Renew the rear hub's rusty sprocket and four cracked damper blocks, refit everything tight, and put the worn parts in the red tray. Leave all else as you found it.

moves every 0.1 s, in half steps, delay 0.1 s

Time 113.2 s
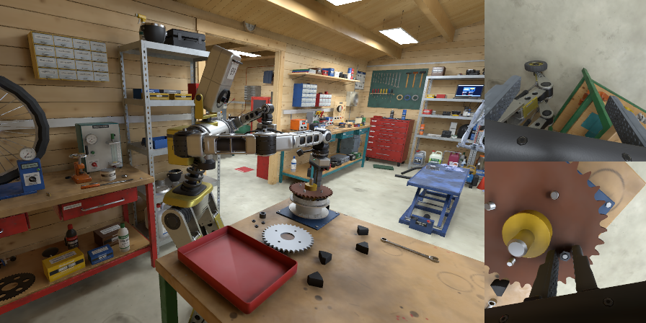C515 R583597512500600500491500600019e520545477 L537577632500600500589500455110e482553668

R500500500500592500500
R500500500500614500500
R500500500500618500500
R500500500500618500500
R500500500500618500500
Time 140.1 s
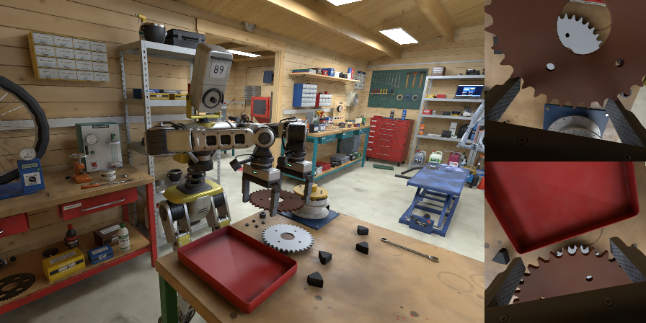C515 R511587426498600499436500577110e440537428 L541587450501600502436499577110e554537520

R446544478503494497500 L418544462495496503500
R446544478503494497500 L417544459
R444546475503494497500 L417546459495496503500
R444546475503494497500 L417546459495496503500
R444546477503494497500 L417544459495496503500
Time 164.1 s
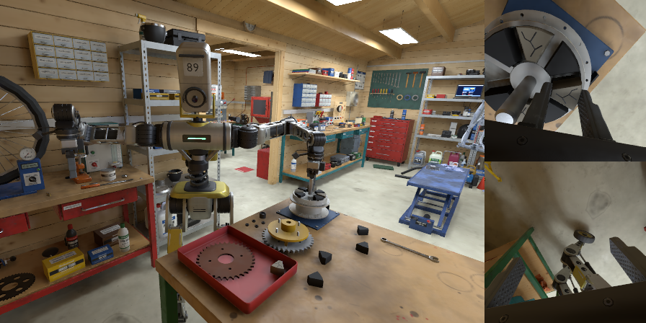C515 R344577474500600499443500582110e321552535 L578599514500600500538500592035e561541584

L500402498
L494400489e510472482
L473432447e526450455
L450476403e549458419
L440506380e565494391
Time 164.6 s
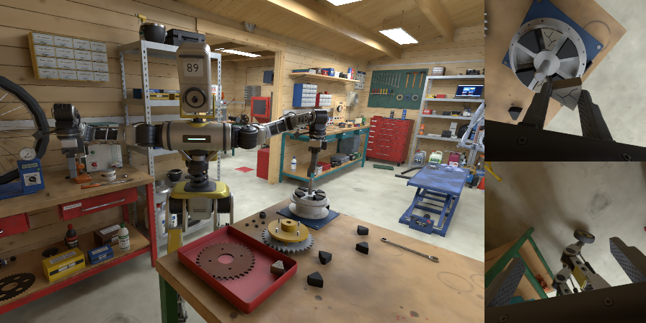C515 R344577474500600499443500582110e321552535 L576577510500600500538500593035e564535580

L439518378e566526377
L440524382e558552365
L441532385
L442536383
L441536385
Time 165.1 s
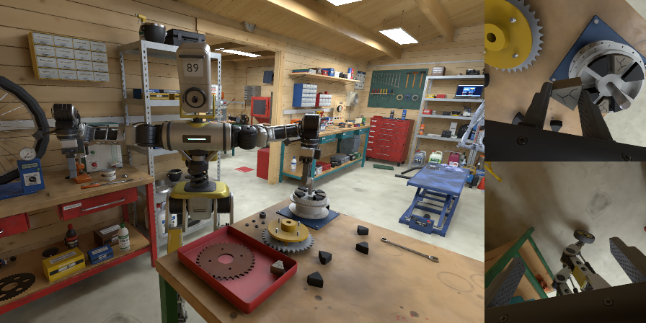C515 R344577474500600499443500582110e321552535 L560581479500600500538500592035e579543546

L439536384
L439536384e472554369
L439536384e464522384
L441534385e457502390
L441534385e447500394
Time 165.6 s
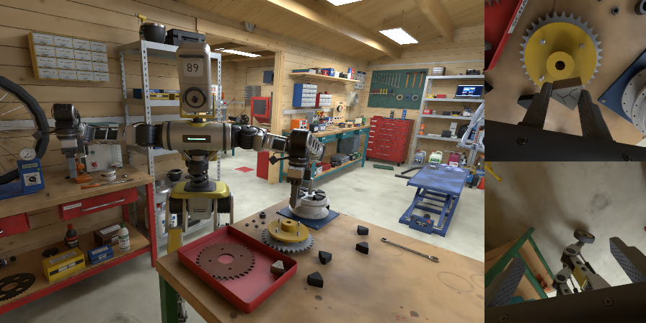C515 R344577473500600499443500582110e321552535 L545590451499600501538499593035e574559509

L443534385
L443536385
L443540385
L443544385
L446548390
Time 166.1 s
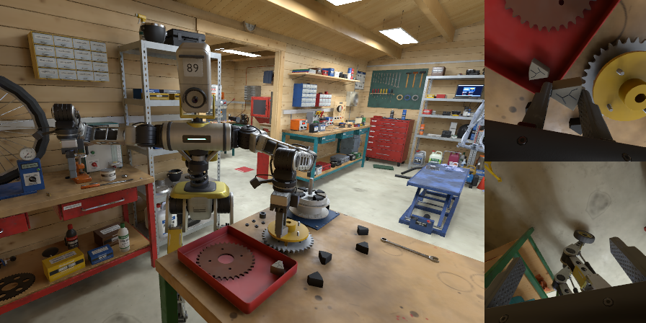C515 R344577474500600499443500582110e321552535 L528601417500600501538499593035e556561481

L459562415
L476574443
L492572472
L500556490
L503532497
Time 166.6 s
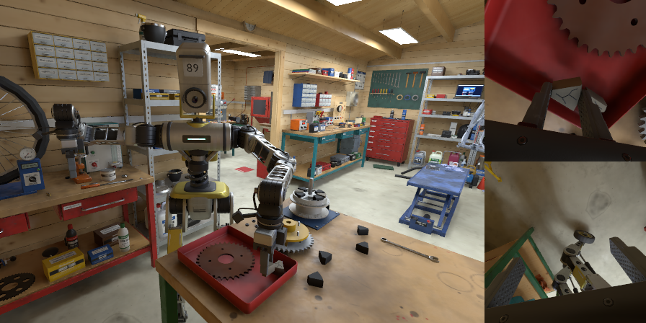C515 R344577473500600499443500582110e321552535 L518618398500600501538499593035e534564468

hold
hold
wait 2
L502500500
hold
L502498500
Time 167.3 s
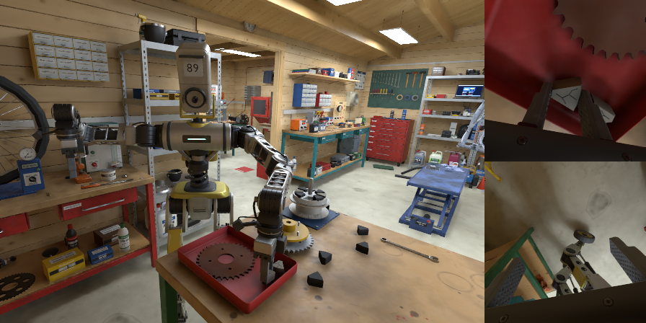C515 R344577474500600499443500582110e321552535 L518622398500600500538500593035e534565468

hold
hold
L500500500
L500500500500500500510
L500500500500500500507
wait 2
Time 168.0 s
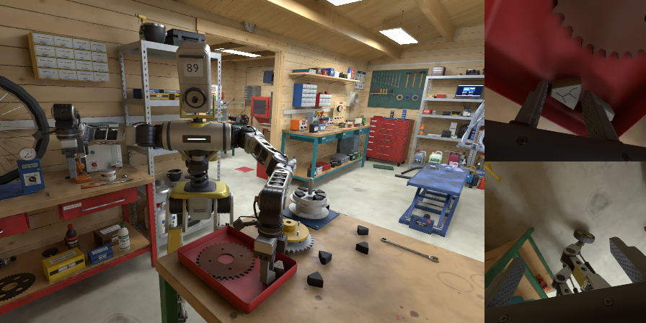C515 R344577474500600499443500582110e321552535 L518621398500600500538500593042e534565468

L500496502
L503472507500502500500
L507446516500508500500
L519440545500520500500
L530450576500532500500
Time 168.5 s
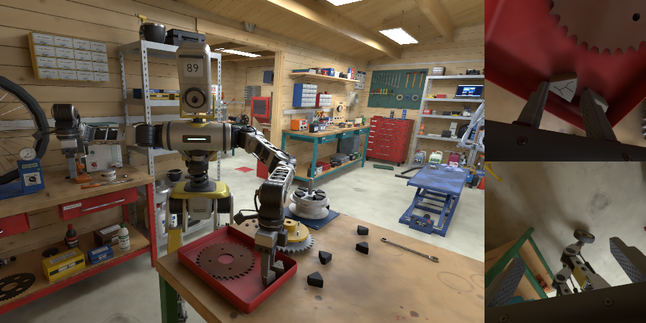C515 R344577474500600499443500582110e321552535 L519616399500600500540500591042e537563469

L540456599502540500500
L543458610502546500500
L546460617502548500500
L548464619502548500500
L548468619502548500500
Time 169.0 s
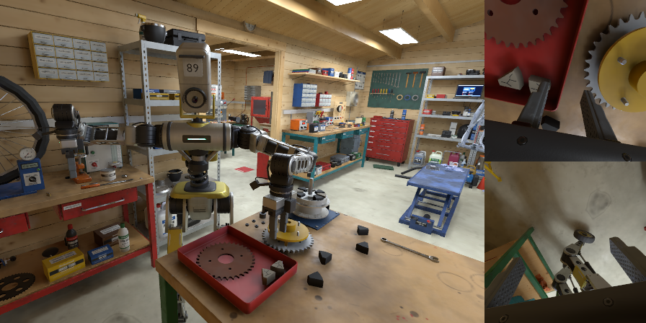C515 R344577474500600500443500582110e321552535 L529603425500600499571500571042e562561488

L548470619502550500500
L547468621502550500500
L547468621502548500500
L547468621502548500500
L548468619502550500500
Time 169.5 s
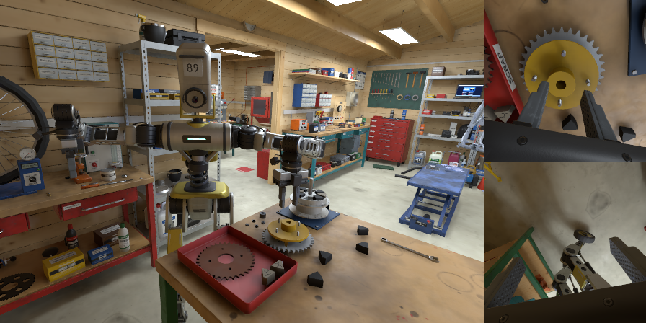C515 R344577474500600500443500582110e321552535 L542594456500600499594500533042e578555518

L548468619504550501500
L548468619502548500500
L548468619502548500500e467456650
L548466619502550500500e450468643
L542472608502544502500e443486627
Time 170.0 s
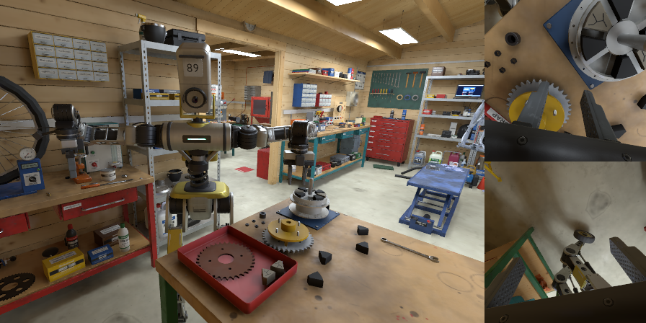C515 R344577474500600500443500582110e321552535 L555586488501600499599499489042e577542557

L536482590502536502500
L524490559502524500500
hold
hold
L500500498500500500500
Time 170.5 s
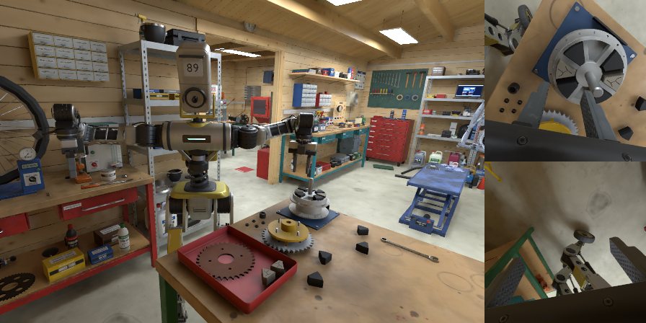C515 R344577474500600499443500582110e321552535 L563581508500600500592500462042e566540579

hold
L509500498
L538500486
L572500473
L592502463
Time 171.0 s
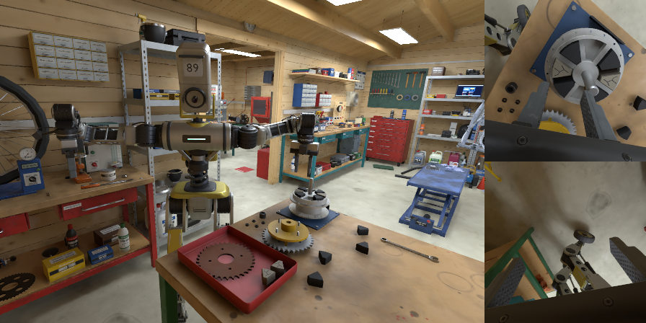C515 R344577474500600499443500582110e321552535 L566581506500600500592500462042e566540577

L592508463
L565534473
L534562487500502498500e506506491
L513580495e502510498
L505582497
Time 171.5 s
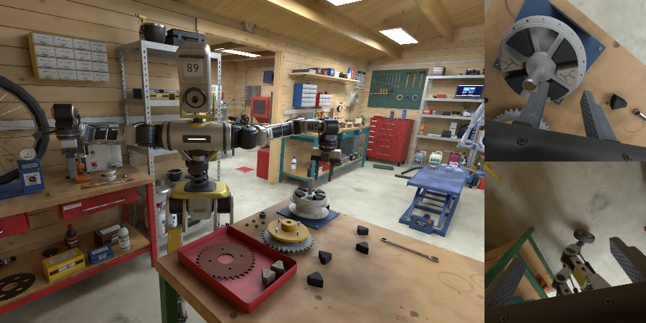C515 R344577474500600499443500582110e321552535 L585588499499600500592501461042e571540569

L500568500
L498546502
L500522502
L500508500500500500460
L500500500500500500460
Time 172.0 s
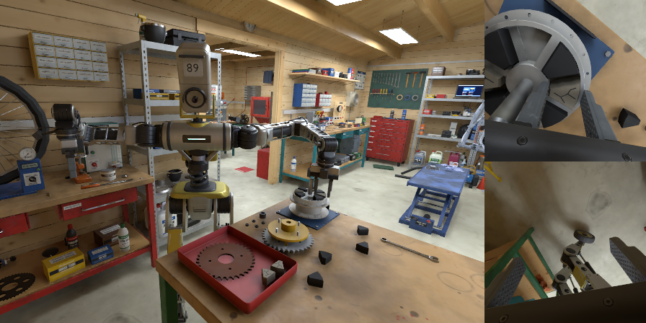C515 R344577474500600499443500582110e321552535 L585603499500600500592500461042e572540569

L502500498498500500464
hold
L500496498
L500478498
L502456498
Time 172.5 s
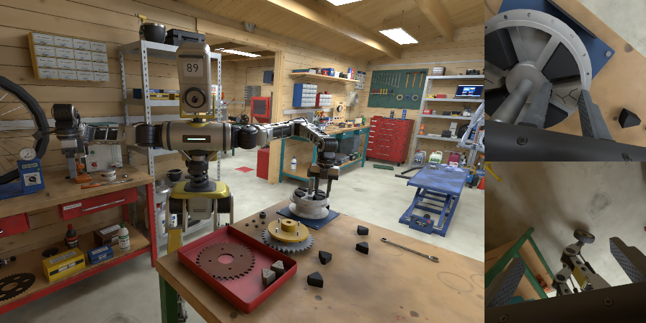C515 R344577474500600499443500582110e321552535 L585603499500600500592500461035e571540569

L502432500
L500414500e501502496
L497400497500498500500e507506487
L487404483500496500500e512492474
L461448442498494502500e524492446
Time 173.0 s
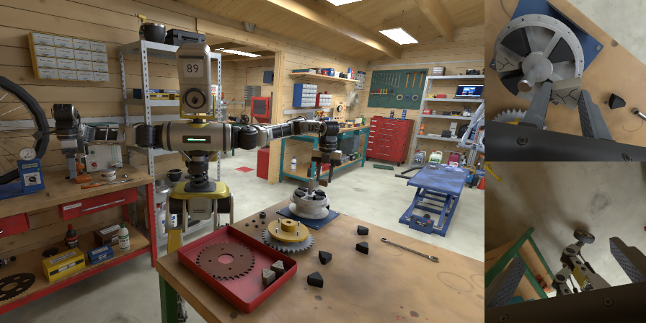C515 R344577474500600499443500582110e321553535 L585587499500600499592499461035e572540569

L435500406498492502500
L424526389496490501500
L424532389496488501500
L424532391496488501500
L424534391494490501500
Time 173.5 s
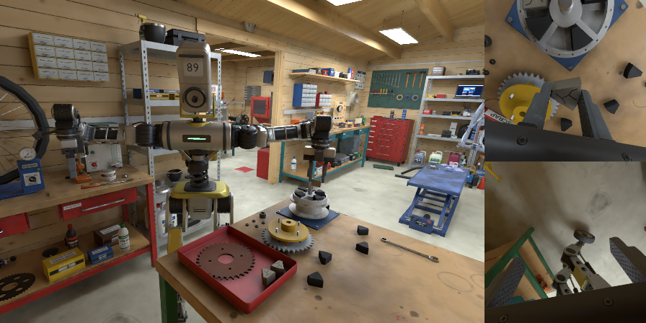C515 R344577474500600499443500582110e321552535 L569582476500600497595499469035e579544547

L424532391494490501500
L426532391494488501500
L426532391494488501500
L426532391494490501500e463530387
L424530389494490501500
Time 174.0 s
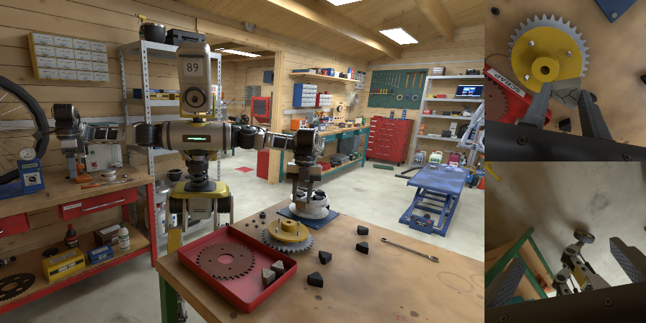C515 R344577474500600499443500582110e321552535 L549590447500600492598499480035e577556514

L426530390494490501500
L426532391494490501500
L426534391494490501500
L426532390494488501500
L428532390492488500500
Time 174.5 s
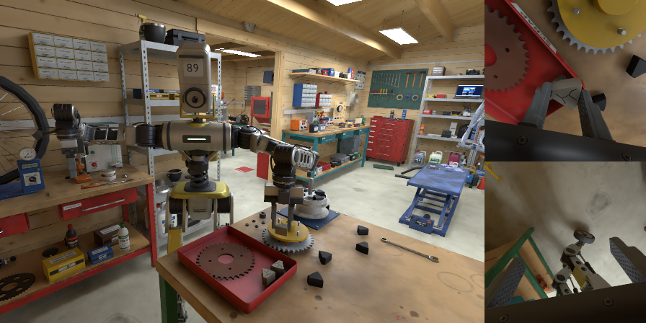C515 R344577474500600499443500582110e321552535 L528599417499599488599499489035e560562486

L428532390492490500500
L431534395494490501500
L444552412494492501500
L461566436494494499500
L483568466
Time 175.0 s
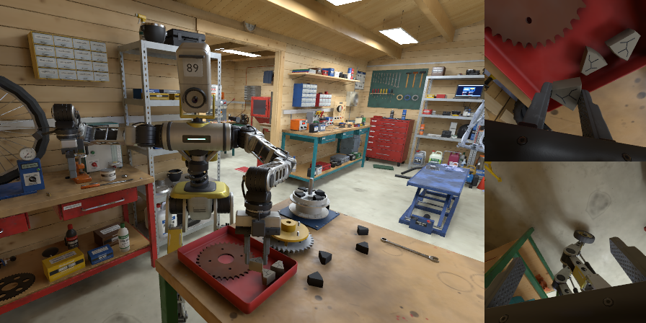C515 R344577473500600499443500582110e321552535 L508609390499599484600500499035e532562467

L499554487
L507530497
hold
hold
hold
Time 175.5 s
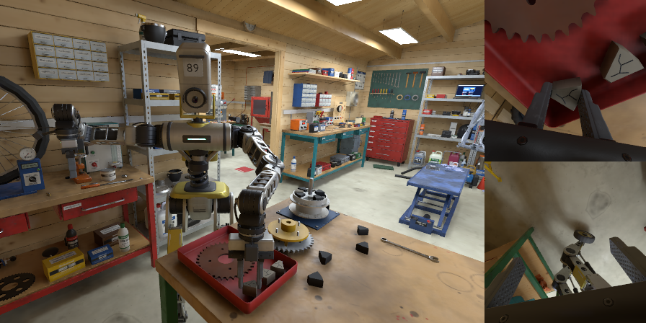C515 R344577474500600499443500582110e321552535 L506621386500598483600500500035e524565465

L502500500500500500510
L500500500500500500507
hold
hold
L502494502
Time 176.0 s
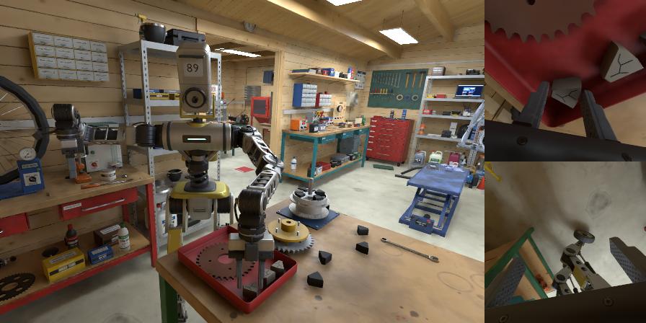C515 R344577474500600499443500582110e321552535 L506621386500598483600500500042e525565465

L505468507
L510446519500502500500
L522450550502504500500
L534466577504506501500
L544474596506510501500
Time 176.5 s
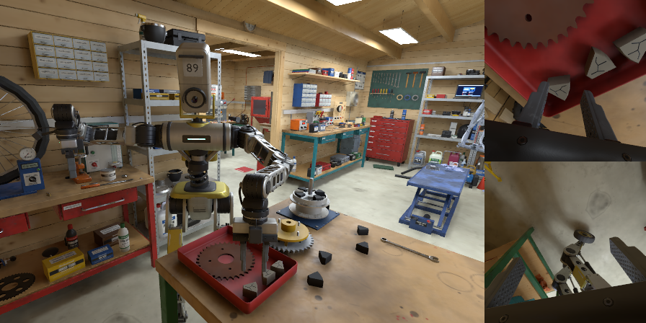C515 R344577474500600499443500582110e321552535 L510611393500599483600499498042e534564468

L550472609506510499500
L552470616506510499500
L554470618506512499500
L554470618506512499500
L552470618508512500500
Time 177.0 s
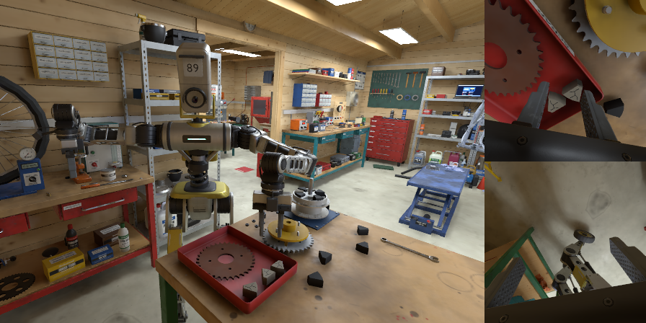C515 R344577474500600500443500582110e321552535 L523603422500599487599499488042e560565487

L552470618508510500500
L554470618506510499500
L554470618506512499500
L554470616508512500500
L554470616508512502500
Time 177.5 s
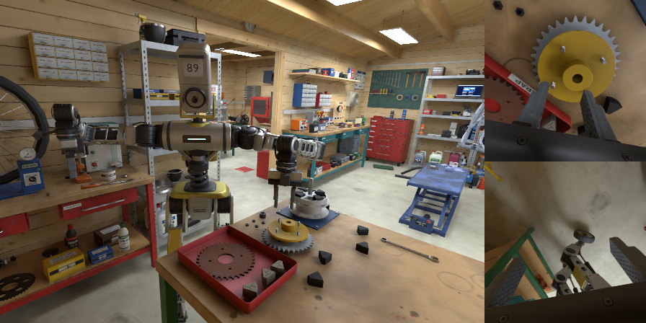C515 R344577474500600500443500582110e321552535 L536596451500600490598498479042e576558514

L554470618506510501500
L552468618506510499500
L552468616506512499500
L553468614506512499500e463448641
L554468616506510499500e447462638
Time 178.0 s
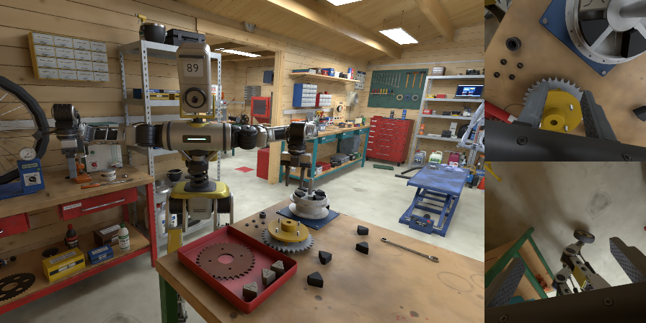C515 R344577474500600500443500582110e321552535 L552587485500600496595499468042e578542551

L550474607506510501500
L543480593504510501500
L529488562504506499500
L512496527
hold
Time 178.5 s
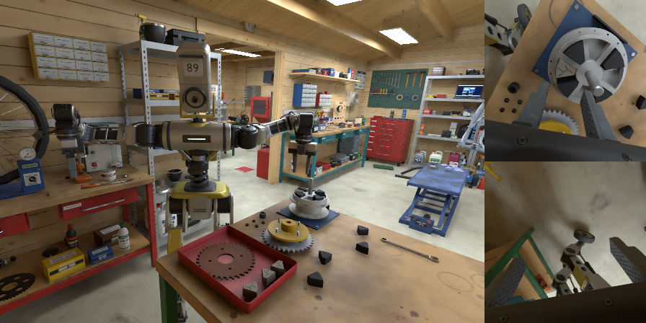C515 R344577474500600499443500582110e321552535 L563581508500600500592500461042e564535579

hold
L500504500500500500500
L500530500
L500558498
L498578498
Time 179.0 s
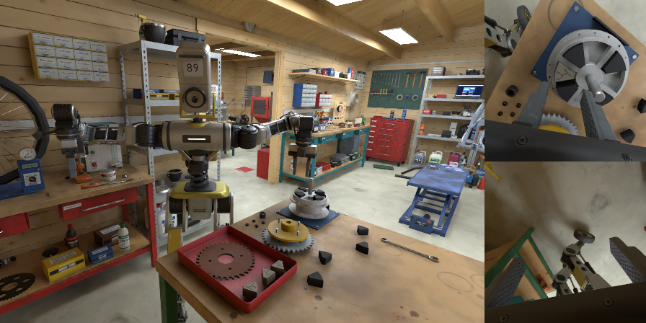C515 R344577474500600499443500582110e321552535 L563586508500600500592500461042e564535580

L500582500e502506498
L500568502
L500548500
L498526500
L500508500500500500460
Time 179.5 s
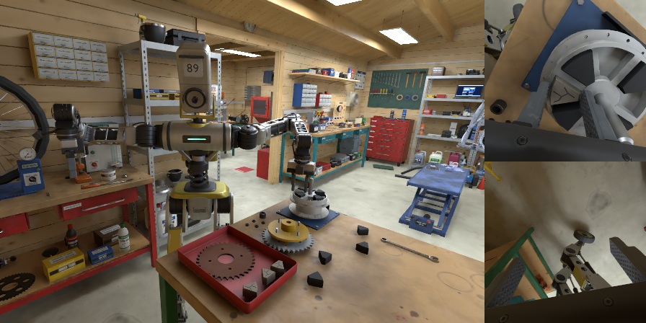C515 R344577474500600499443500582110e321552535 L563603508500600500592500461042e564536579

L500500500500500500460
L500500500500500500462
L500500500
L500496500
L500482500
L500462500
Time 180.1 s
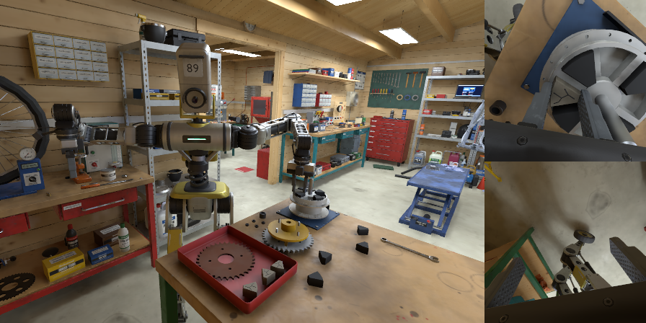C515 R344577474500600499443500582110e321552535 L563603508500600500592500461035e564536579

L500436500
L500416500e499506506
L498402498
L492404488
L465450453
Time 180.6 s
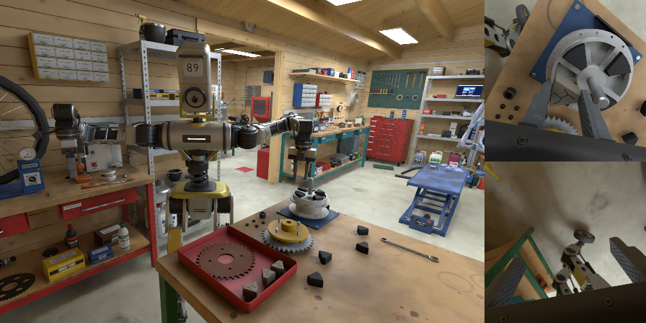C515 R344577474500600499443500582110e321552535 L563585508500600500592500461035e564536580

L436504416
L420532400
L410534405
L400534415
L396534422
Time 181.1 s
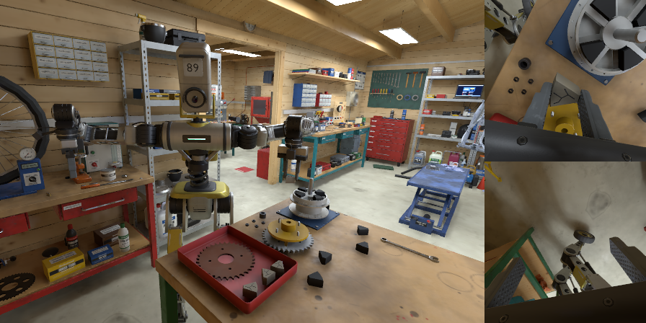C515 R344577474500600499443500582110e321552535 L547583488500600501592500461035e578540552

L396534424
L397534420e471572336
L400534416e453540350
L402532413e447506370
L405534411e439496384
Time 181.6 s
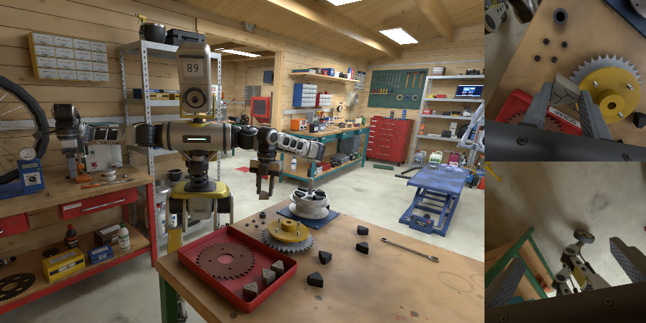C515 R344577474499600499443500582110e321552535 L519592467500600501592500461035e574559508

L405534411e429506394
L405534411
L407534412
L407534410
L409536412
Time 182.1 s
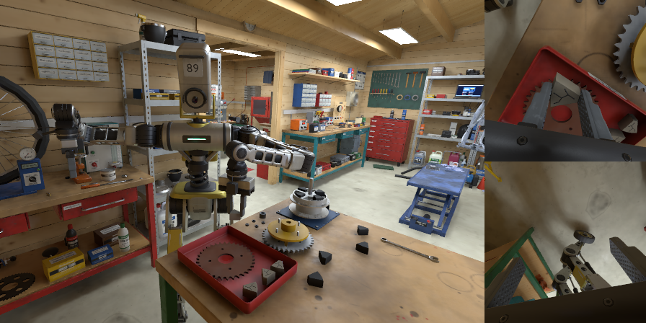C515 R344577474499600499443500582110e321552535 L496601446501600501592500461035e554562480

L424552428
L444568447
L472568469
L492556488
L502532498
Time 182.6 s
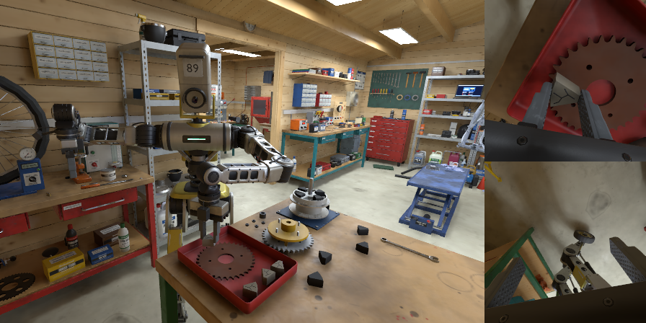C515 R344577474500600499443500582110e321552535 L475614428501600501592500461035e534567469

hold
hold
hold
L500500500500500500510
L500500500500500500507
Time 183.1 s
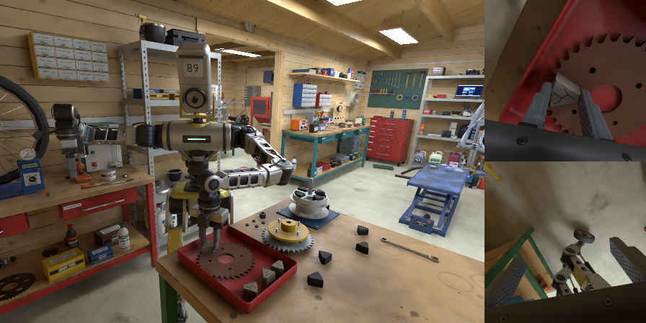C515 R344577474500600499443500582110e321552535 L475620427500600500592500461035e534569469

hold
hold
L504484499500498500500
L513456499500494500500
L544446497500478500503
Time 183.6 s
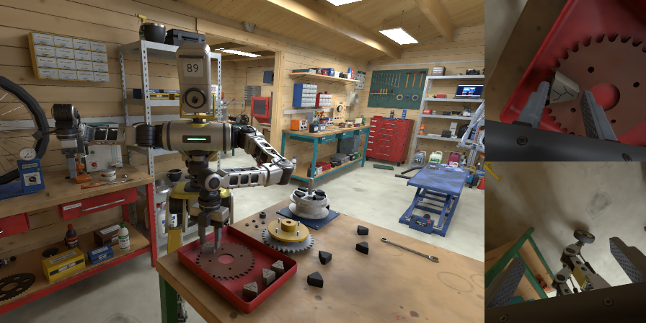C515 R344577474500600499443500582110e321552535 L476617427500600500593500462042e534568469

L589458495500458500500
L623472492500444500500
L631478492500438500500
L630478494500436500503
L630478494502436500500
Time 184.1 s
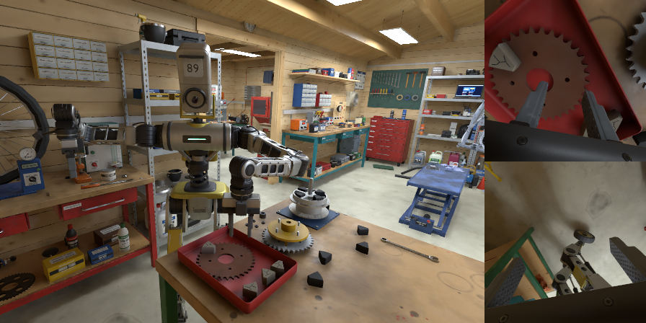C515 R344577474500600499443500582110e321552535 L503608425500600499600500506048e550563477

L633484492502438500500
L633490492500438498500
L633496492500438498500
L633498492500438500500
L631502492500438500500
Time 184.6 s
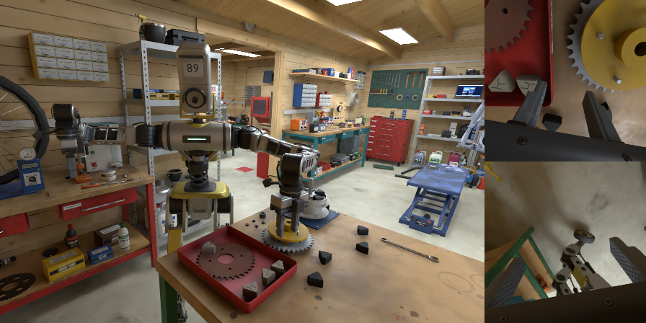C515 R344577474500600499443500582110e321552535 L539604423500600500579500561048e563560489

L629506491500440498500
L608514493500450498500
L573526495498466498500
L539528498498482498500
hold
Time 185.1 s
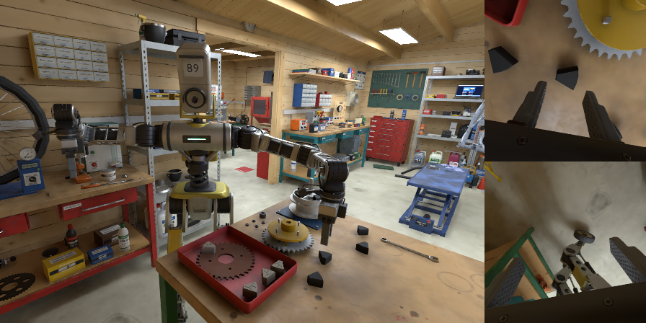C515 R344577474500600499443500582110e321552535 L566608421500600500546500589048e566560493

L502504500500498500500
L498500500
hold
L498518500
L495550503
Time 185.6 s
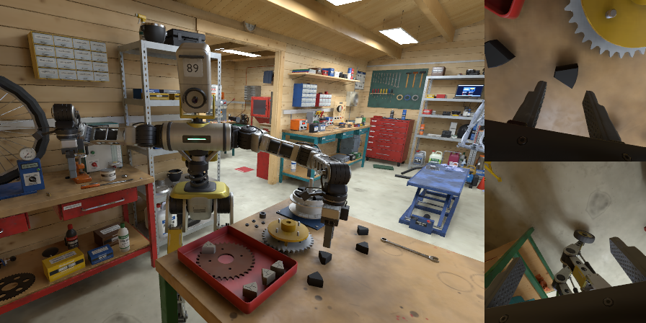C515 R344577474500600499443500582110e321552535 L567609421500600500544500590048e566560493

L493566503
L496558501
L498538502
hold
L500504500498502500460
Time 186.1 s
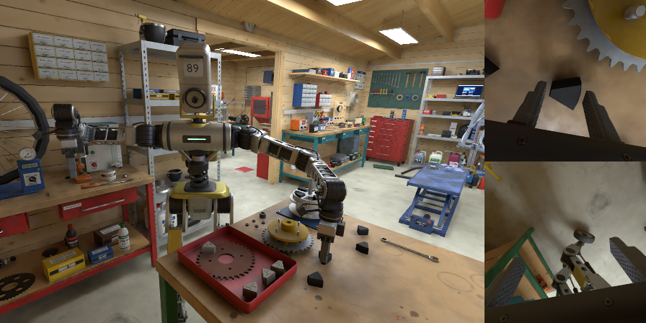C515 R344577474500600499443500582110e321552535 L566623422500600500544500590048e566565494

L500500498500500500460
L500500500500500500460
L500500500500500500490
L500482500500500500490
L500450500500500500490
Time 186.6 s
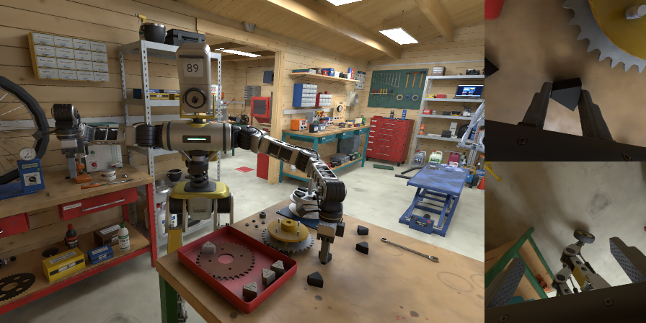C515 R344577474500600499443500582110e321552535 L566623422500600500544500590035e566565494

L501418513
L506398536500498500500
L510402566
L511422597502498500500
L515442616502498500500
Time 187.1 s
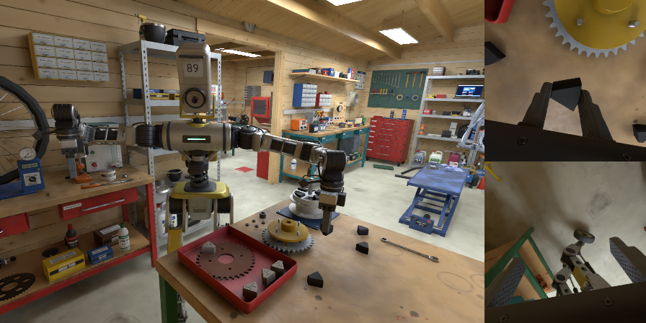C515 R344577474500600500443500582110e321552535 L567600432500600499544501590035e571558501

L516452624
L515456626502498502500
L517456629502496502500
L517456629
L515456626502498500500
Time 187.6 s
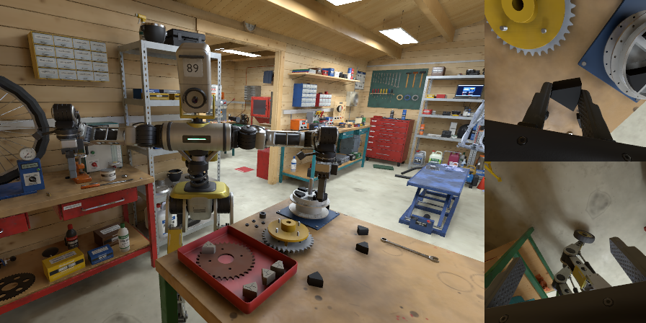C515 R344577474500600500443500582110e321552535 L572587465500600499541501591035e580550532

L515458626502498500500e479470622
L517462629
L518474631502498502500e449468628
L516488631e429448628
L514500612502498500500e427456609
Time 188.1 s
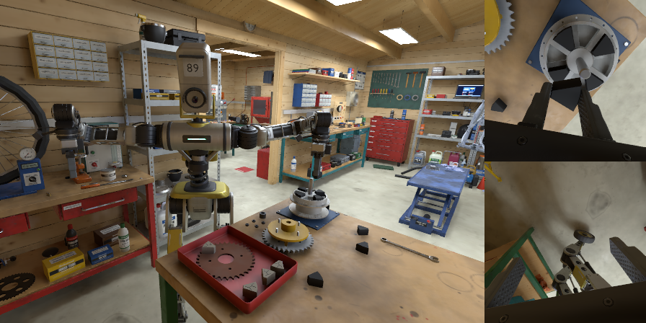C515 R344577474500600499443500582110e321552535 L577578499500600499540501592035e573541566

L509510580e446482570
L507514544
L504508517
hold
hold
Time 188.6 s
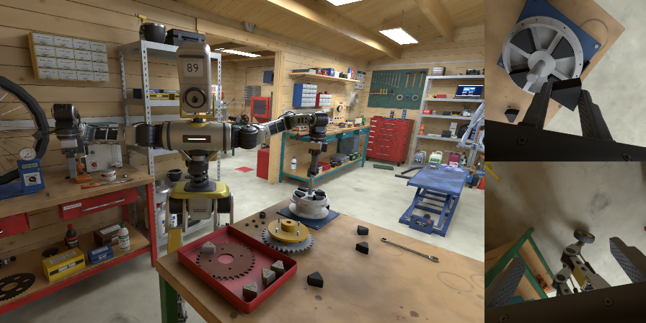C515 R344577474500600499443500582110e321552535 L579580514500600500539500592035e561535584

hold
L498532500
L494562501
L496574501
L500568500
L500554500e502510500
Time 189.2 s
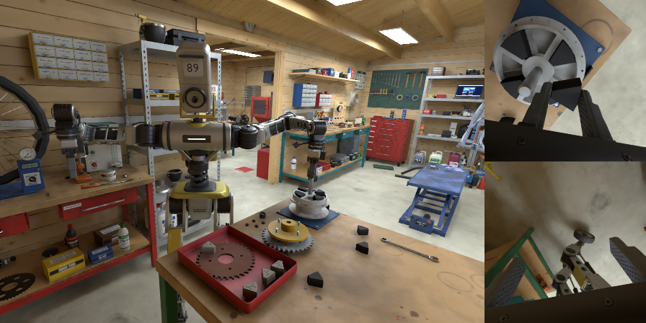C515 R344577474500600499443500582110e321552535 L578591514500600500539500592035e560536584

L500538500
L500526500
L500520500
L500516498
L502514500
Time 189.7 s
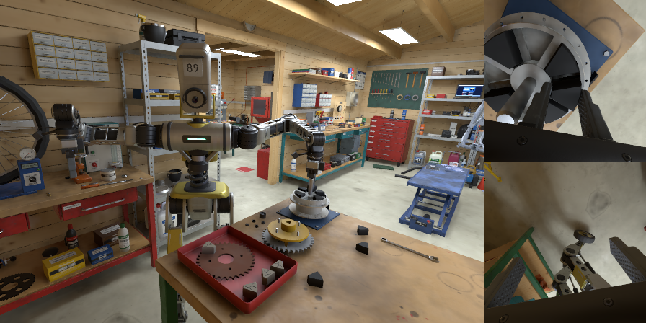C515 R344577474500600499443500582110e321552535 L578601514500600500539500592035e561537584

L502512500
L502508500
hold
hold
L500502500500500500510
